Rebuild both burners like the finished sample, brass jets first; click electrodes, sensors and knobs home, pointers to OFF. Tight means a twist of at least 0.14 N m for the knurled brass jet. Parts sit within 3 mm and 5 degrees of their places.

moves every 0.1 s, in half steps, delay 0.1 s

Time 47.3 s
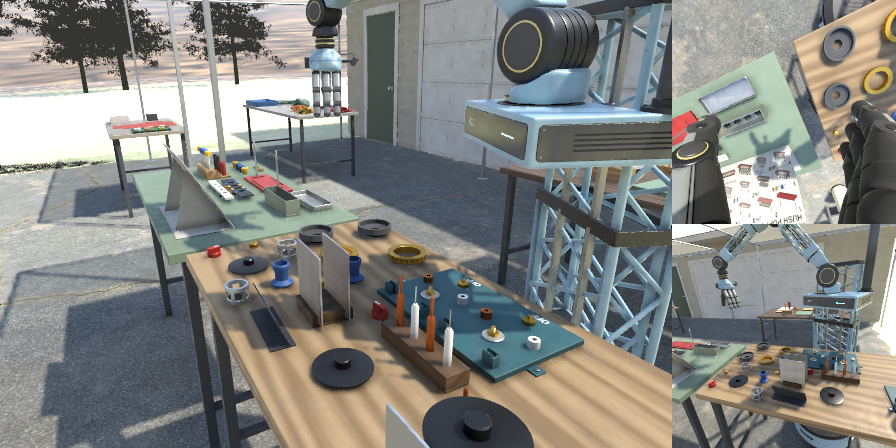C519 R491532624500600500503500400152t500408676i530590678m500590678r470590678e561400556

hold
B500500502
B500500508
B499500516
B498500524
R499500497 B498500531
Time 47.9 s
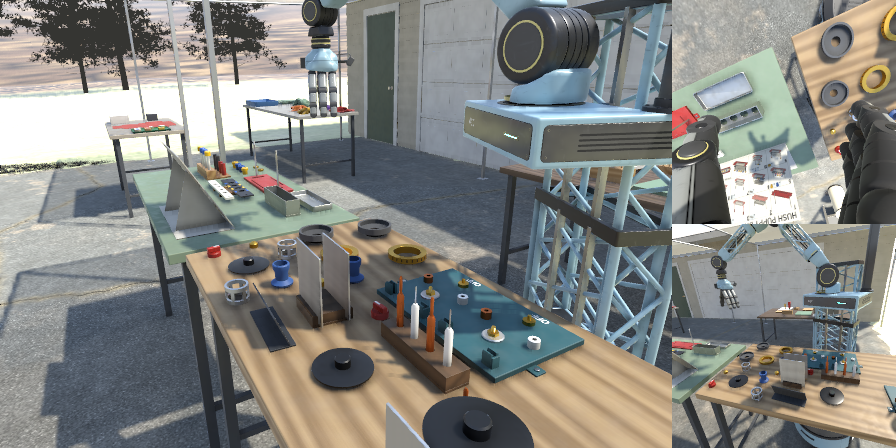C519 R487532620500600500506500400152t500408676i530590678m500590678r470590678e559400554

B498500538
B497500545
R499498497 B497500551
B497500557
R499500497 B496500562
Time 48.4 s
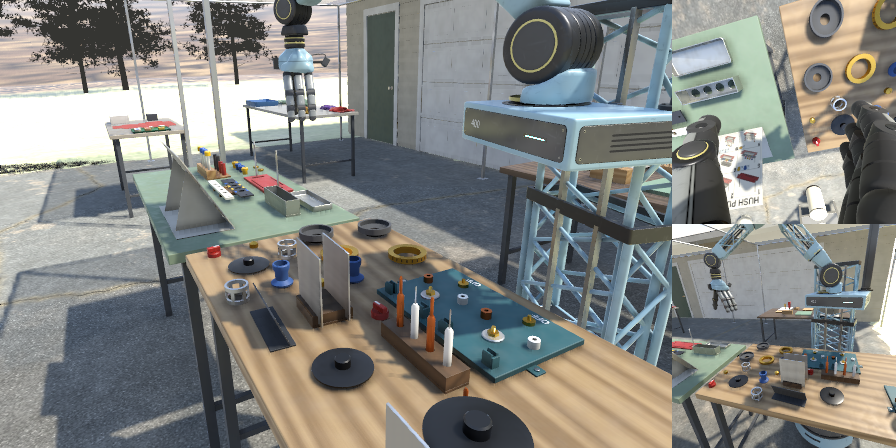C519 R468532597500600500522500402152t500408676i530590678m500590678r470590678e550400545

B496500567
B496500571
B496500574
B495500576
R501498498 B495500578
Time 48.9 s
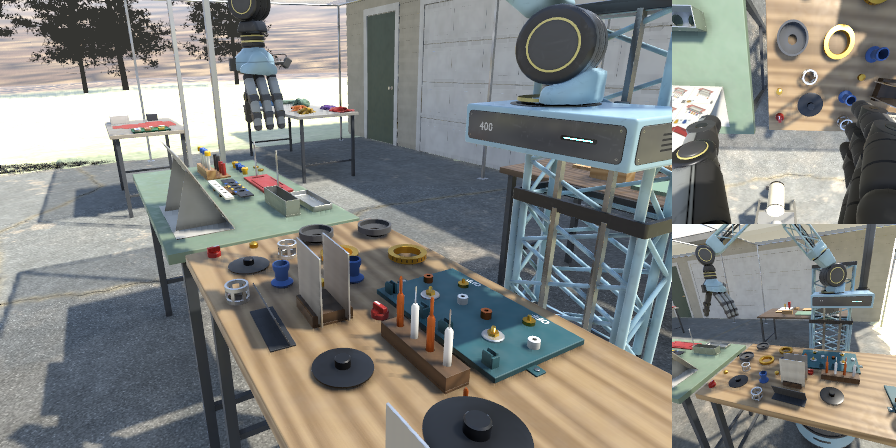C519 R445532554500600500547500412152t500408676i530590678m500590678r470590678e539400527

B495500579
B496500579
R500500500 B496500578
B495500576
B495500574
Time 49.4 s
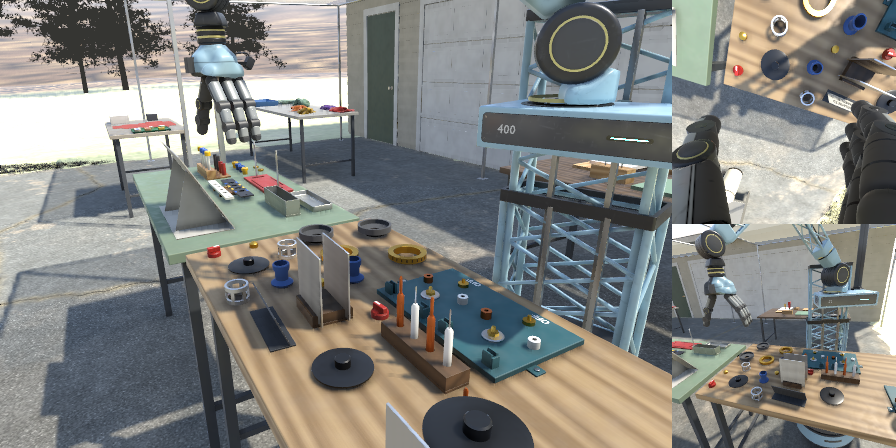C519 R435532502500600500571500429152t500408676i530590678m500590678r470590678e532400502

B496500571
B496500567
B496500562
B496500557
R501500503 B497500551
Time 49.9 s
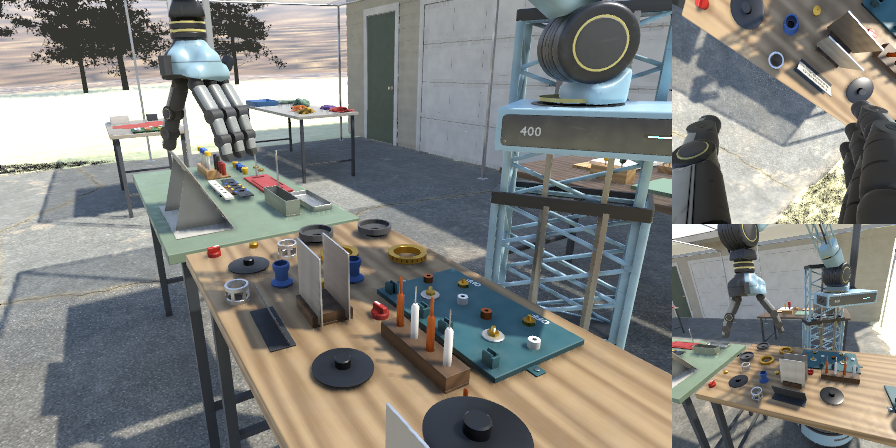C519 R439532452500600500587500451152t500408676i530590678m500590678r470590678e533400477

R499500502 B497500545
B498500538
B498500531
R499500502 B499500523
R499500502 B499500516
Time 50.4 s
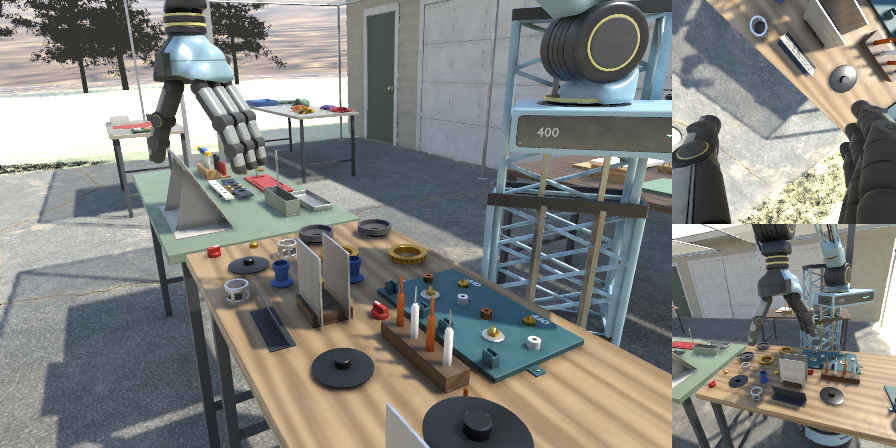C519 R446532429500600500593500463152t500408676i530590678m500590678r470590678e536400466

R499500504 B499500508
B497500502
B489500500
B479500500
B468500500
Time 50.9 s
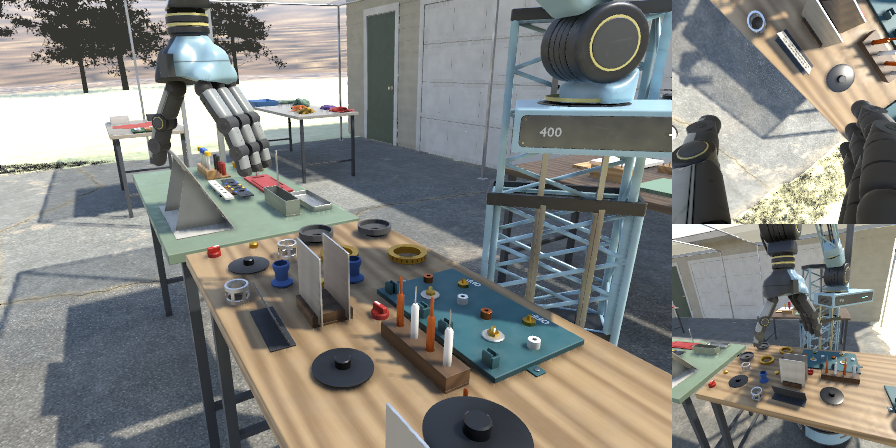C519 R448532429500600500594500465152t500408676i530590678m500590678r470590678e537400467

B459500501
B451500501
B444500501
B438500501
B434500501
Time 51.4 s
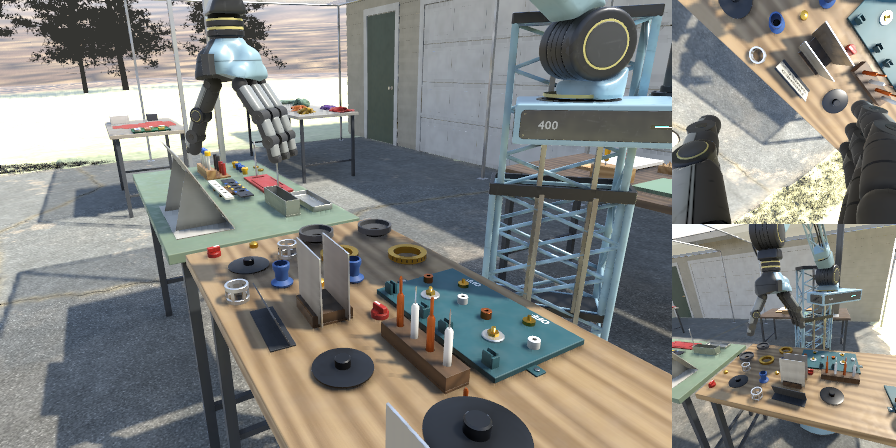C519 R457532454500600500593500465152t500408676i530590678m500590678r470590678e545400489

B433500501
B433500501
B434500500
B438500500
B443500500
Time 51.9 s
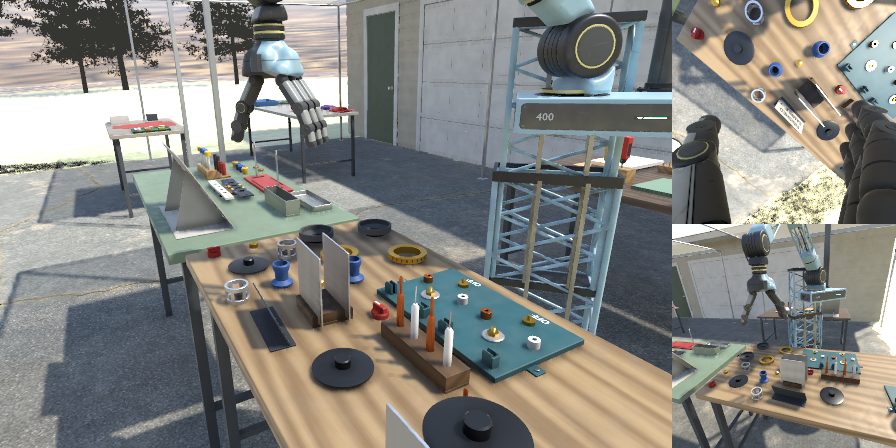C519 R470532487500600500594500465152t500408676i530590678m500590678r470590678e558400522

B450500500
B458500500
B467500500
B477500500
B487500500
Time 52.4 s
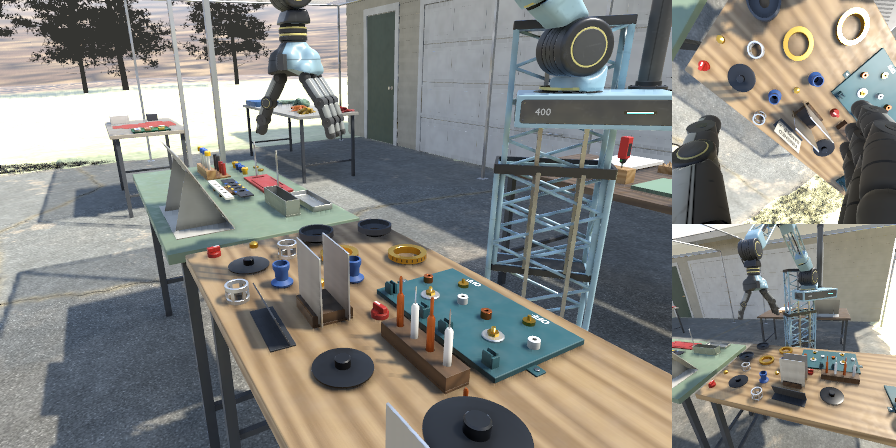C519 R478532509500600500594500465152t500408676i530590678m500590678r470590678e567400546

hold
hold
hold
hold
hold
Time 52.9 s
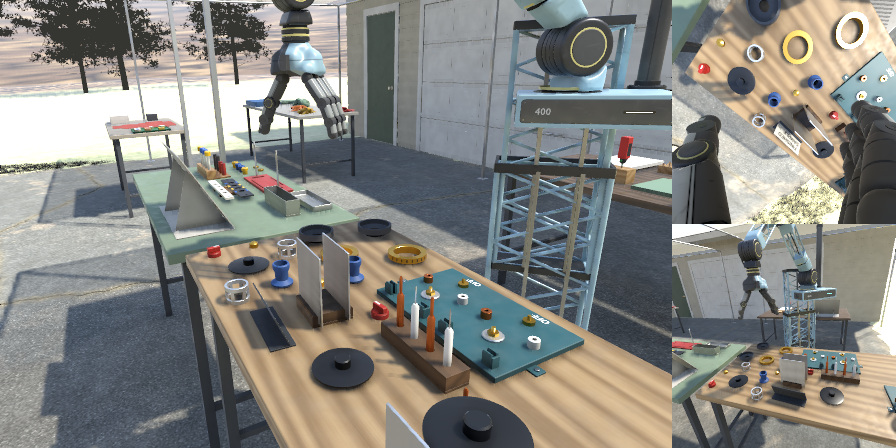C519 R479532511500600500594500465152t500408676i530590678m500590678r470590678e568400549

hold
hold
R500502500
R500510500e500510500
R500520500e500522500
R502530501e502532501
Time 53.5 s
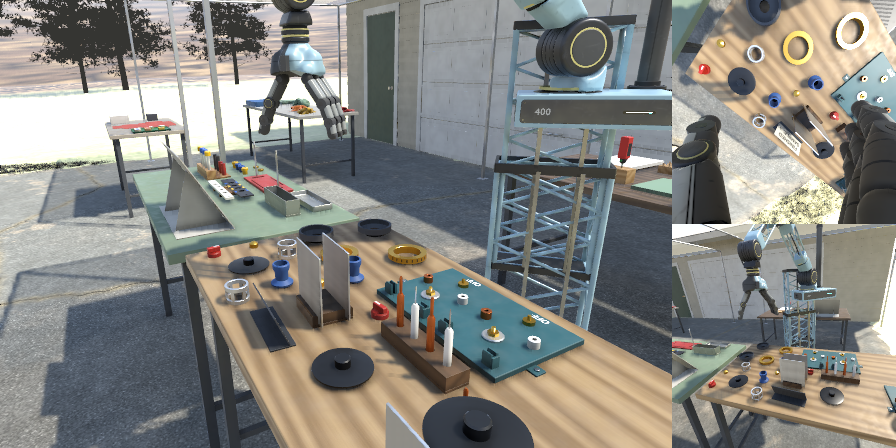C519 R479533511500600500594500465152t500408676i530590678m500590678r470590678e568401549

R500538500e500538500
R500548500e496544499
R500550500e496544499
R500546500e498542499
R502540501e500540500
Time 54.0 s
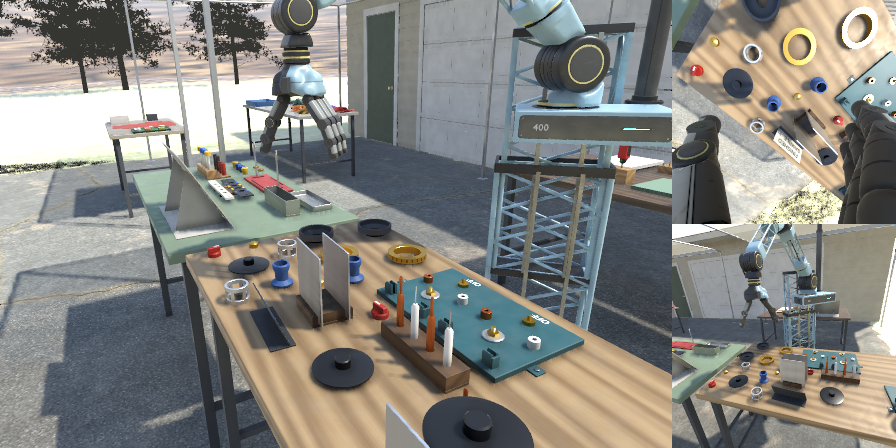C519 R479544511500600500594500465152t500408676i530590678m500590678r470590678e568412549

R502540501e500540500
R500538500e502540501
R500538500e500542500
R500540500e500542500
R500544500e498542499
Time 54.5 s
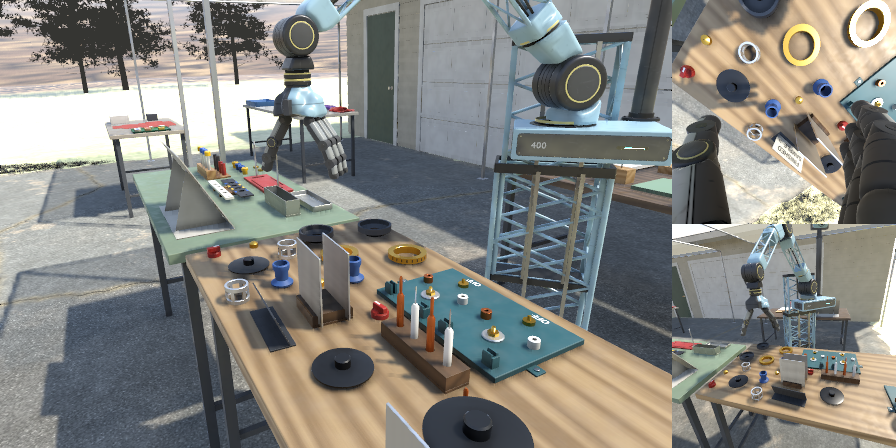C519 R479555511500600500594500465152t500408676i530590678m500590678r470590678e568423549

R500542500e500540500
R500540500e500540500
R500536500e502540501
R501540498e500542500
R501540498e500542500
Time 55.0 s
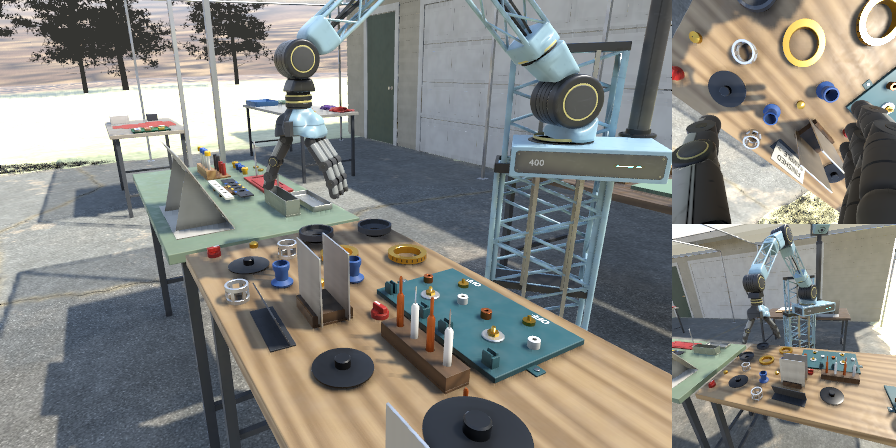C519 R479567511500600500594500465152t500408676i530590678m500590678r470590678e568434549

R502542501e500542500
R502542501e500542500
R500540500e500542500
R500540500e500542500
R500536500e502540501
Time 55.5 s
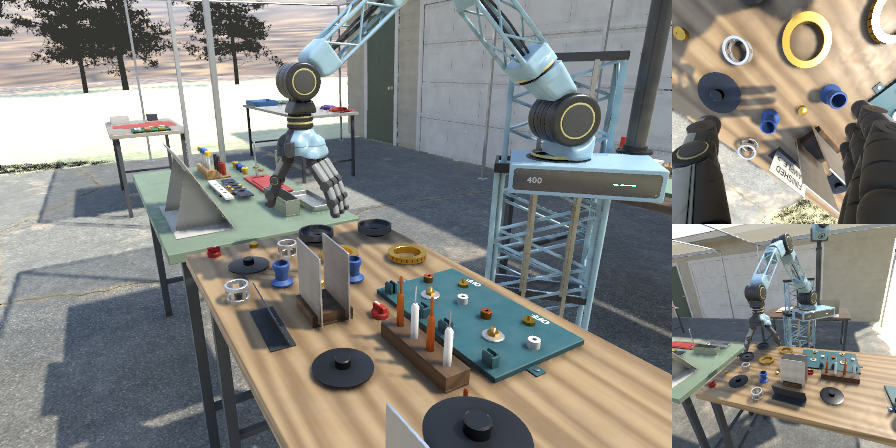C519 R479578511500600500594500465152t500408676i530590678m500590678r470590678e568446549

R500526500e506534502
R500514500e504520501
hold
hold
hold
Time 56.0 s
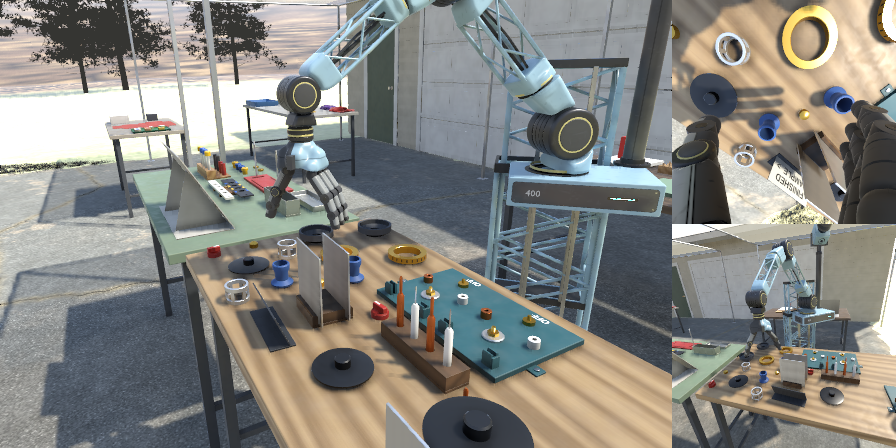C519 R479584511500600500594500465152t500408676i530590678m500590678r470590678e568453549

hold
hold
R492500510t500502500i500498500m500498500r500498500
R481500523500502500500t500506500i500494500m500494500r500494500
R462502543500506500500t500509500i500491500m500491500r500491500
R445502561500508500500t500510500i500490500m500490500r500490500
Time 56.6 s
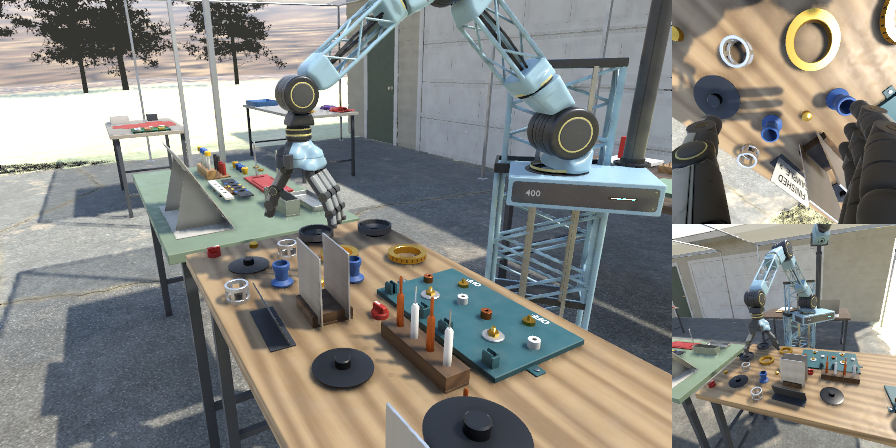C519 R477584513500600500593500464152t500410676i530587678m500587678r470587678e567453550

R430500578500510500500t500510499i500490499m500490499r500490499
R421502590500510500500t500508499i500490499m500490499r500490499
R418506593499512502500t500507500i500490500m500490500r500490500
R418512593499512502500t500506500i500490500m500490500r500490500
R418530593500510500500t500507500i500489500m500489500r500489500
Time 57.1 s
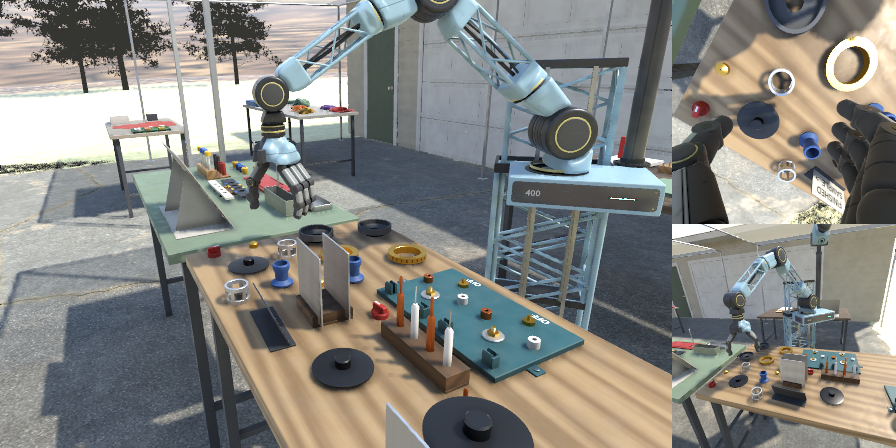C519 R458584534500600500590500456124t500424676i530571678m500571678r470571678e558462559

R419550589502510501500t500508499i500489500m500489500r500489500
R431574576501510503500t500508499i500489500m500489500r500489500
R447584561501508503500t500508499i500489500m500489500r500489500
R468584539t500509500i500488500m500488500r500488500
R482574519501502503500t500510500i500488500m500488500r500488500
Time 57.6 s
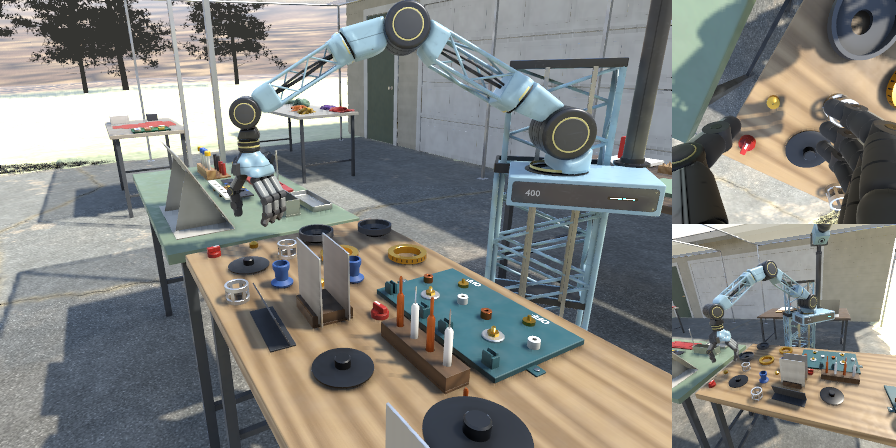C519 R439599557501600500585499448097t500434676i530554678m500554678r470554678e543482567

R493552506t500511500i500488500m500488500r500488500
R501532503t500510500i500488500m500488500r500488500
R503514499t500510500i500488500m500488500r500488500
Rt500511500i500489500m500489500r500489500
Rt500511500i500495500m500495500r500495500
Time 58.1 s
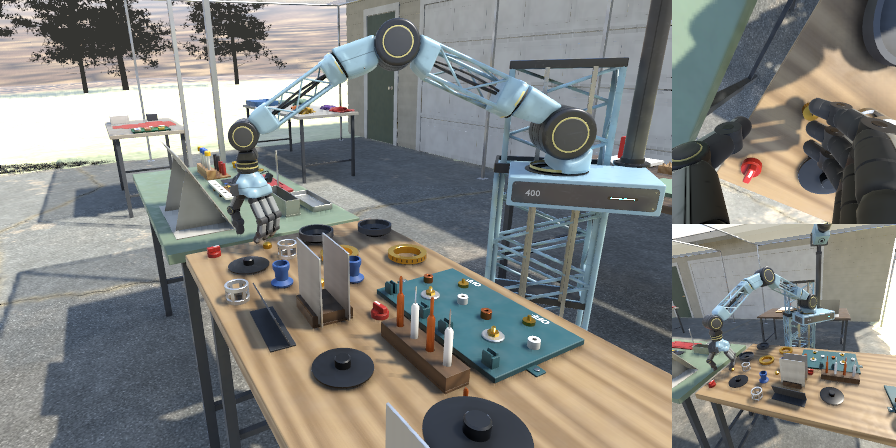C519 R437612560500600500585500447065t500448676i530537678m500537678r470537678e539490568

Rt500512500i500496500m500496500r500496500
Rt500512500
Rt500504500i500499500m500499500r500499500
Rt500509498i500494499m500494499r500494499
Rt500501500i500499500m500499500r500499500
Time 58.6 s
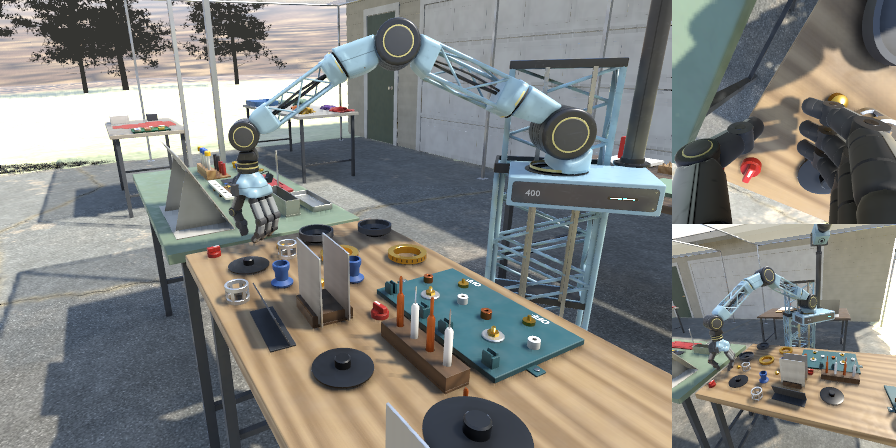C519 R437612560500600500585500447043t500463676i530530678m500530678r470530678e539489568

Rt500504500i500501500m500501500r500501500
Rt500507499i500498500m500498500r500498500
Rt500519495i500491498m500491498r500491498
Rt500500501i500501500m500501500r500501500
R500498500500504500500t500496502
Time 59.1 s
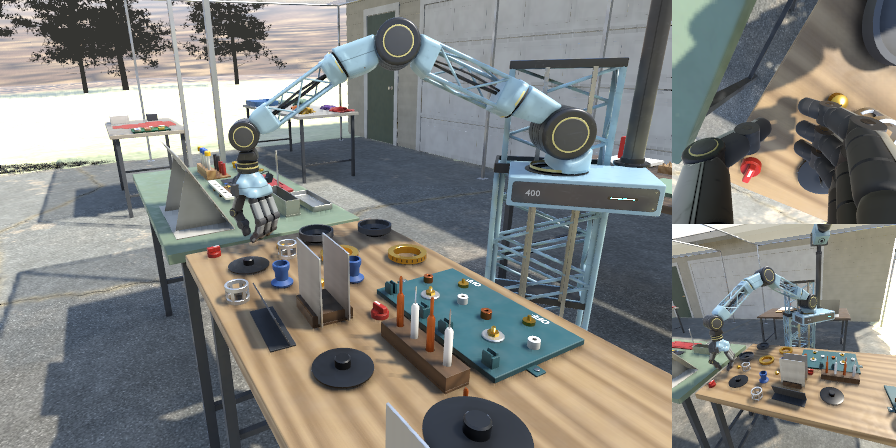C519 R437612559500600500585500447025t500475673i530523677m500523677r470523677e539489568

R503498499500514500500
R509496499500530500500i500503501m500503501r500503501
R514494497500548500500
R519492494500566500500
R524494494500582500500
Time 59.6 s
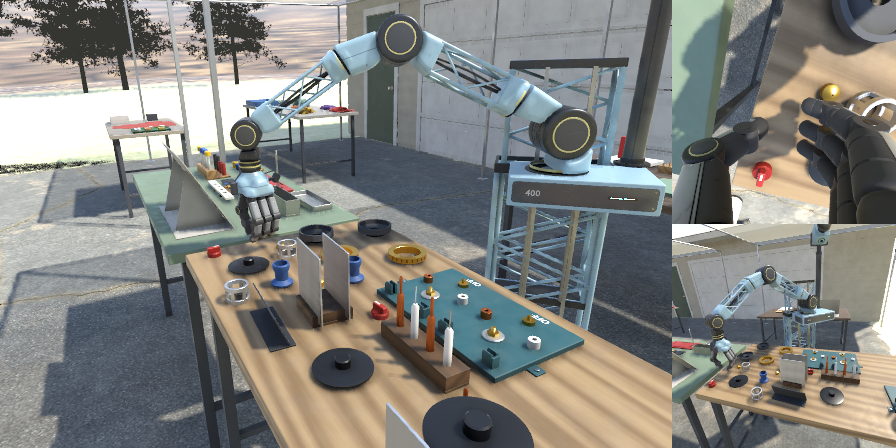C519 R439611559500600500566500425037t500469676i530529678m500529678r470529678e540487566

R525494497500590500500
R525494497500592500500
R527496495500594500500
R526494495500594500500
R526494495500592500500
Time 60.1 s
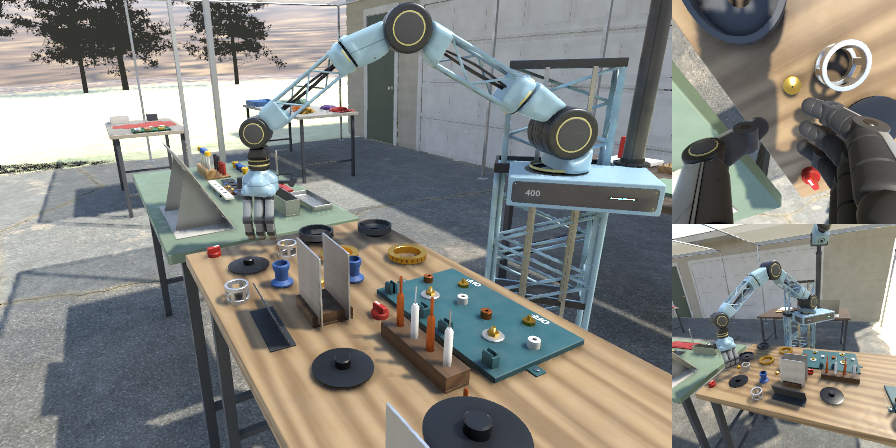C519 R445610558499600500486500401038t500469676i530529678m500529678r470529678e544481557

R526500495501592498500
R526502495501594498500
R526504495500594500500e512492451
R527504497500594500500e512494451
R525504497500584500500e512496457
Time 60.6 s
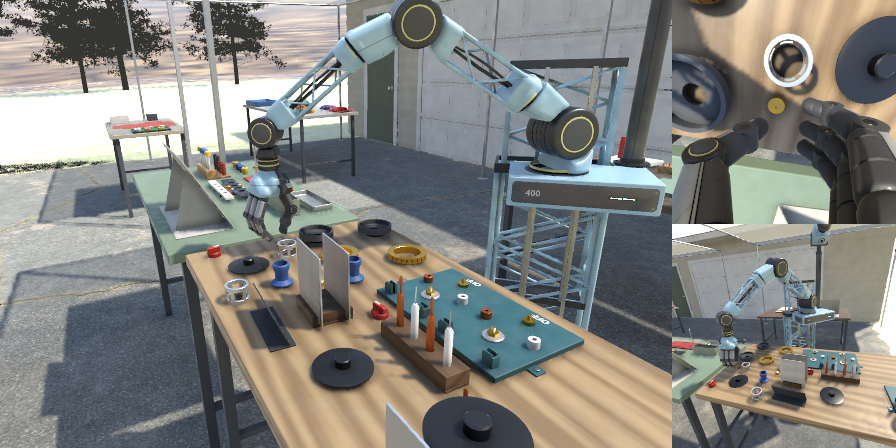C519 R452610556499600500415499448038t500469676i530529678m500529678r470529678e547477545

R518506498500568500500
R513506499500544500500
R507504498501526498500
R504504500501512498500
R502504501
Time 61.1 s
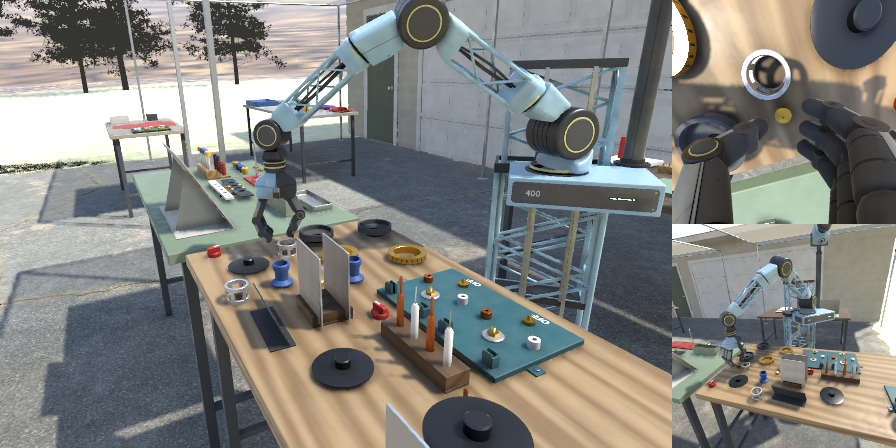C519 R456611556500600500400500493038t500469676i530529678m500529678r470529678e549476537

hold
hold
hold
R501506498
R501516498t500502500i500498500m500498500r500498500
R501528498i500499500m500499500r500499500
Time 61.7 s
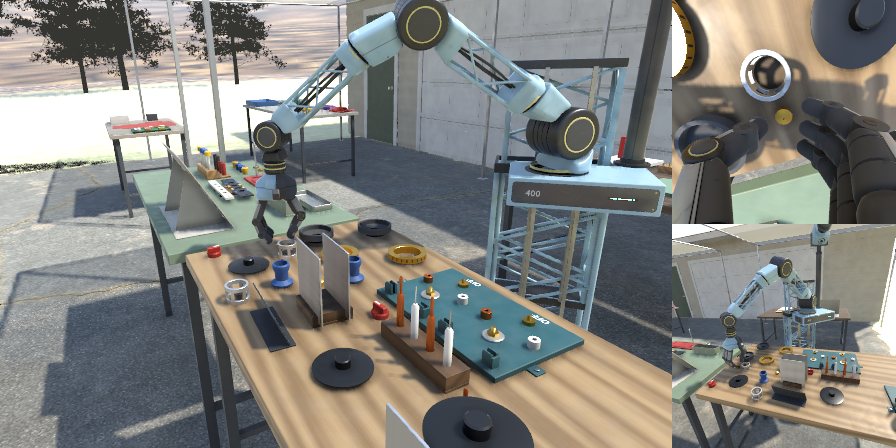C519 R456613556500600500400500493037t500469676i530529678m500529678r470529678e549477537

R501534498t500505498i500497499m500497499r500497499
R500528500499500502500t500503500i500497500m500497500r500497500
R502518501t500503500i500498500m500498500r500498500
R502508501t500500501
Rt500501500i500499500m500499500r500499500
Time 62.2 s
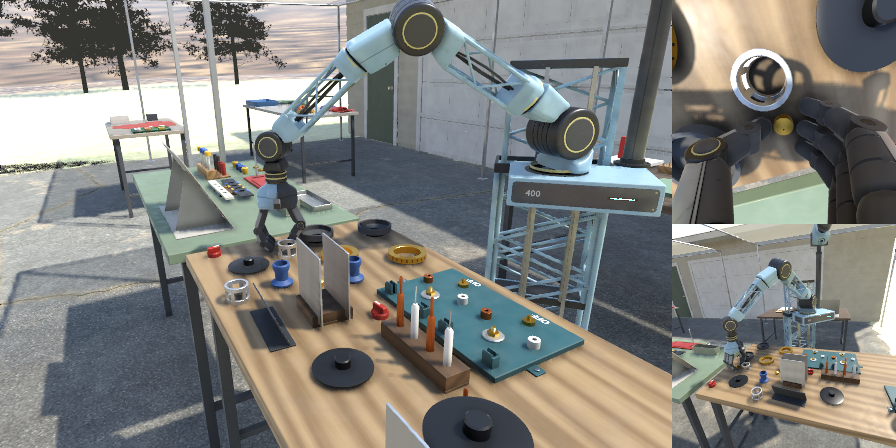C519 R456619555499600500400499493030t500473675i530526678m500526678r470526678e547480537

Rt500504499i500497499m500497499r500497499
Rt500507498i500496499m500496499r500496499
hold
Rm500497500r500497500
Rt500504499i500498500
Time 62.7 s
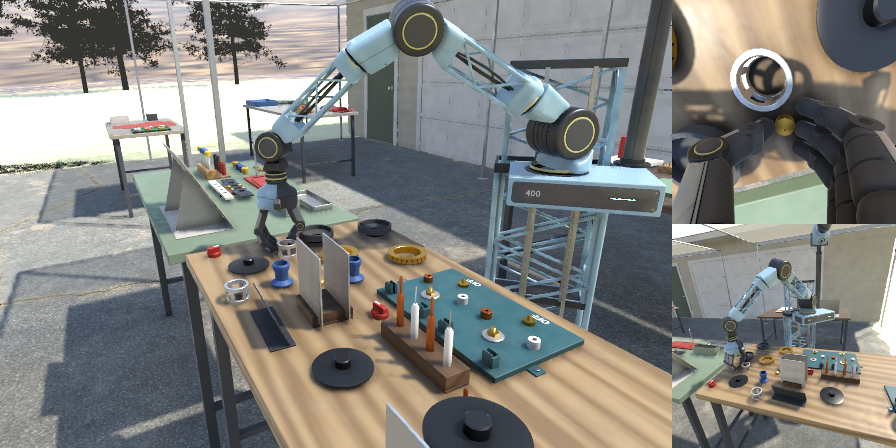C519 R456619555499600500400499493022t500477674i530523677m500523677r470523677e547480537

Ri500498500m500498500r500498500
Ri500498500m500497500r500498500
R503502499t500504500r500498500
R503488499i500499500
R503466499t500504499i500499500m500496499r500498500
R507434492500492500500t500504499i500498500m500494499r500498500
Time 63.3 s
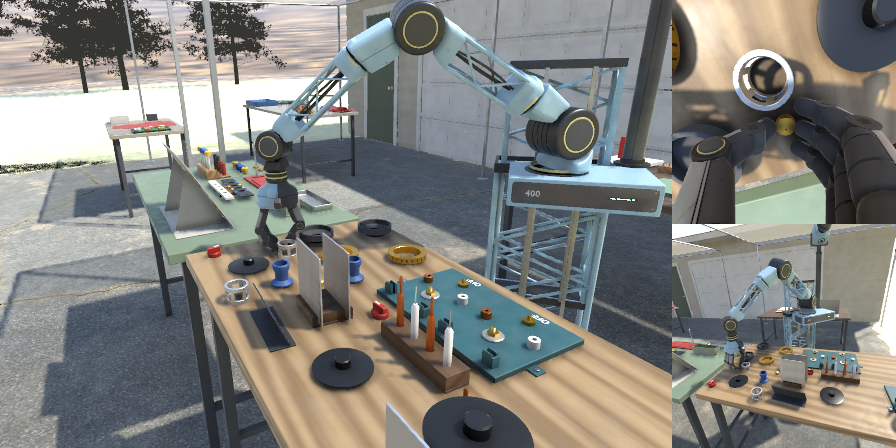C519 R456617555499600500400499493021t500479675i530520677m500524678r470520677e547479537

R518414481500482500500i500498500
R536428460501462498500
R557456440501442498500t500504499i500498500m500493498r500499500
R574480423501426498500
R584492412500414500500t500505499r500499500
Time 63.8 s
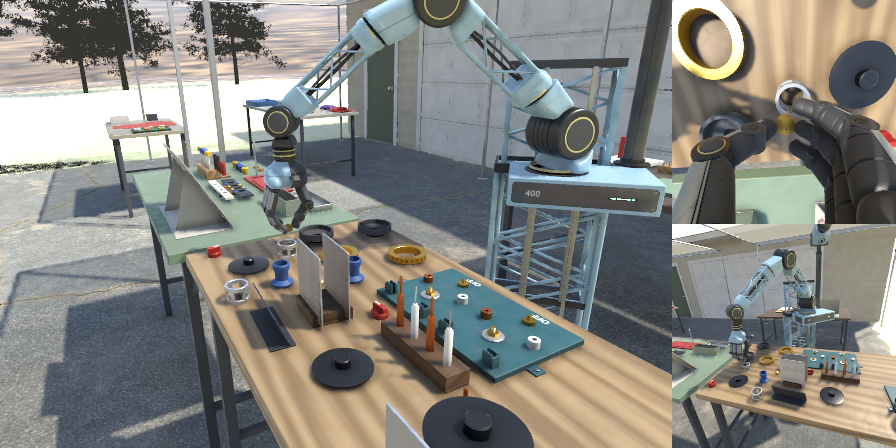C519 R468601543499600500412499452020t500479675i530518677m500523678r470518677e561463536

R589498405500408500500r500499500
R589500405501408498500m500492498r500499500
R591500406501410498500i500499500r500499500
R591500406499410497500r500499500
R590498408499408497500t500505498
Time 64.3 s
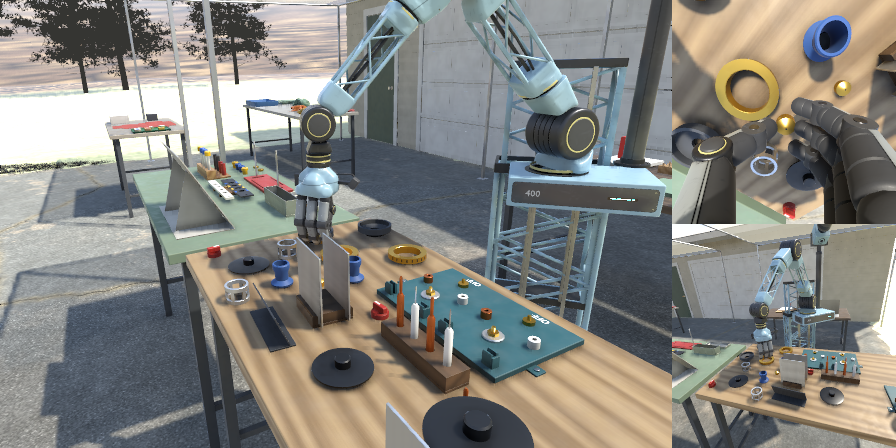C519 R492601517499600500480500402020t500479675i530517677m500523678r470517677e573451534

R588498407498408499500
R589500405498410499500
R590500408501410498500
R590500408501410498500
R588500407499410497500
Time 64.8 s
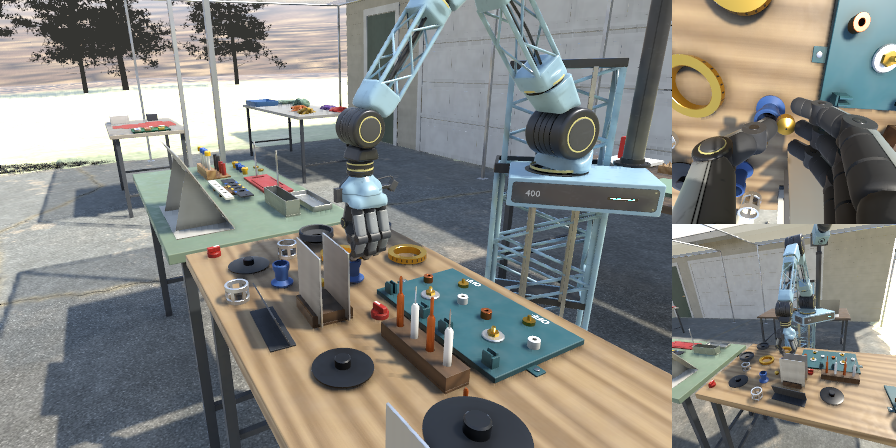C519 R514601494499600500555500416020t500480675i530516677m500523679r470517677e580446533

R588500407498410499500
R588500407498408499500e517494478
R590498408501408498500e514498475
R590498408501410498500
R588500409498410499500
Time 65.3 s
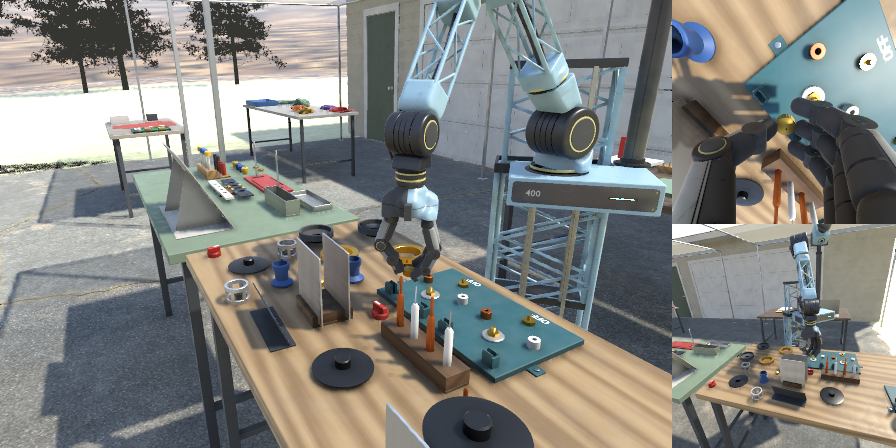C519 R538601468500600500599500488020t500480675i530516677m500523679r470517677e585445528

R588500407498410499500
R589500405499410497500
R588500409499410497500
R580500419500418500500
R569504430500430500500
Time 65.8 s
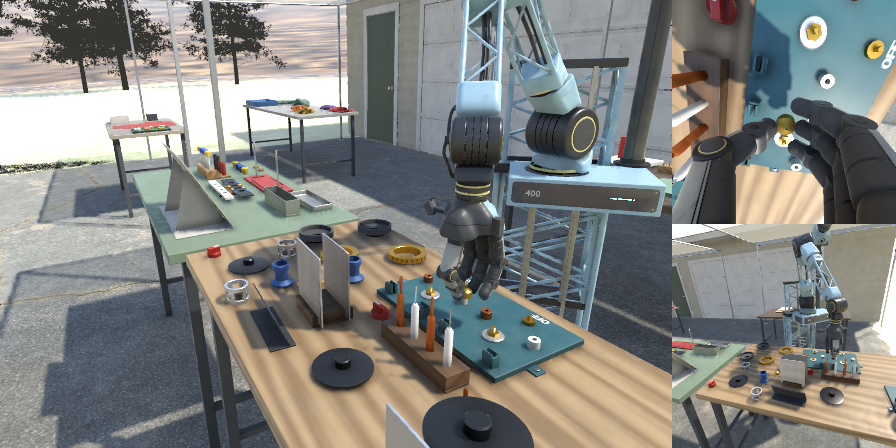C519 R562601443500600500574499567020t500480675i530516677m500523679r470517677e585448520

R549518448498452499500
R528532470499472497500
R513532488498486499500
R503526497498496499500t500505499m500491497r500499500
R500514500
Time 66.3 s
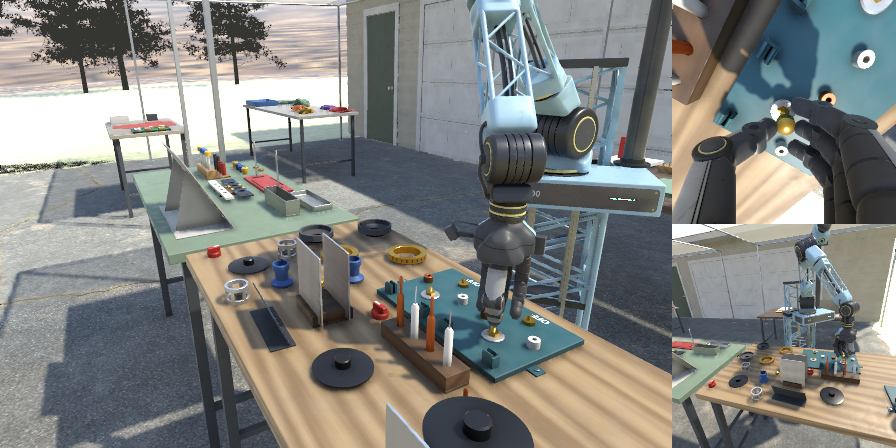C519 R571607433500600500548500588020t500480675i530516677m500523679r470517677e581454512

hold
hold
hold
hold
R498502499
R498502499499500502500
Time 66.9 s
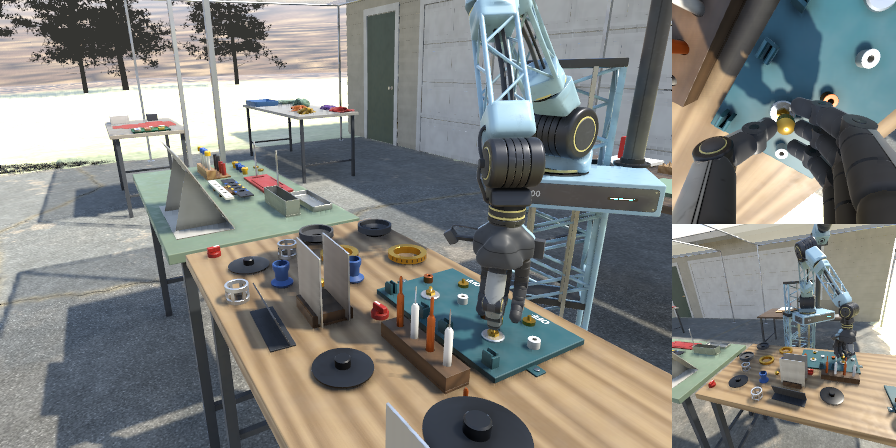C519 R571608433501600500548500588020t500479676i530516677m500523678r470516677e581455511

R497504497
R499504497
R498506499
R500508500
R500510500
